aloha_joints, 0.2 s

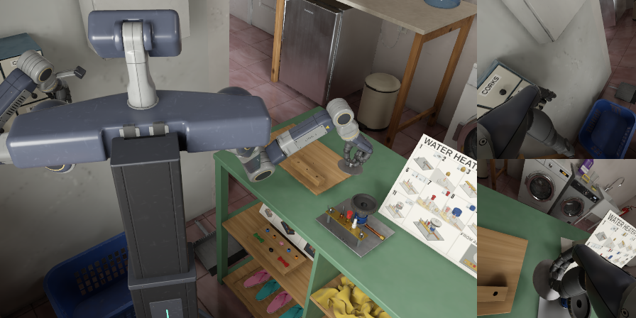R joints 41 39 40 95 -27 -93 -3, 234 -644 155, -1 12 -99, 6 -99 -12, 10, tips 15 35 124, 24 60 126, 5 60 125, -10 42 56, -22 42 51. L joints 72 83 -55 125 76 -98 45, 402 259 339, 0 0 -100, -100 0 0, 96, tips 15 12 123, 21 -106 124, 4 -106 125, -13 -107 122, -28 -102 104. Torso joints 657. Base. Camera -824 -51 1102, 76 -15 -64, -17 -98 2
[1.251, 1.453, -0.957, 2.179, 1.322, -1.714, 0.781, 1.00, 0.015, 0.012, 0.123, 0.021, -0.106, 0.124, 0.004, -0.106, 0.125, -0.013, -0.107, 0.122, -0.028, -0.102, 0.104, 0.709, 0.684, 0.695, 1.657, -0.470, -1.630, -0.054, 0.11, 0.015, 0.035, 0.124, 0.024, 0.060, 0.126, 0.005, 0.060, 0.125, -0.010, 0.042, 0.056, -0.022, 0.042, 0.051, 0.657, 0.000, 0.000, 0.000]

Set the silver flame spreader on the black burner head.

[1.252, 1.452, -0.958, 2.179, 1.321, -1.713, 0.781, 1.00, 0.015, 0.012, 0.123, 0.021, -0.106, 0.124, 0.004, -0.106, 0.125, -0.013, -0.107, 0.122, -0.028, -0.104, 0.102, 0.824, 0.721, 0.718, 1.666, -0.469, -1.713, -0.165, 0.00, 0.017, 0.054, 0.117, 0.021, 0.048, 0.122, 0.005, 0.052, 0.121, -0.011, 0.042, 0.057, -0.021, 0.041, 0.052, 0.657, 0.000, 0.000, 0.000]
